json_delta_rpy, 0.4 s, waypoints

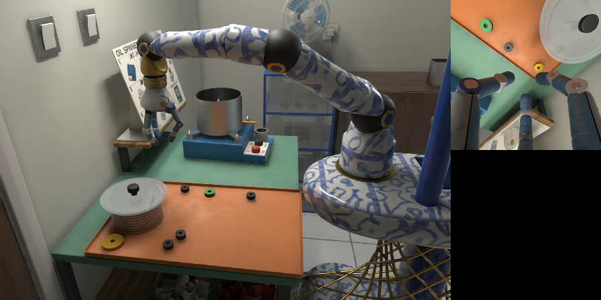R 633 83 191, 2 1 -100, 98 17 3, 34, tips 0 -27 146, 21 12 145, -21 12 145. Base. Camera 280 945 594, 17 -88 -44, -98 -18 -4

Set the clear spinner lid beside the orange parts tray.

{"arm": {"position": {"x": 38.9, "y": 131.6, "z": -42.1}, "rotation": {"roll": 1.0, "pitch": -1.3, "yaw": 0.0}, "grip": 0.28, "thumb": {"thumb_x": 0.0, "thumb_y": -1.7, "thumb_z": 0.5}, "index": {"index_x": 3.5, "index_y": 2.1, "index_z": 1.0}, "middle": {"middle_x": -3.5, "middle_y": 2.1, "middle_z": 1.0}}, "base": {"forward": 0.0, "left": -0.1, "turn_left": 0.0}}
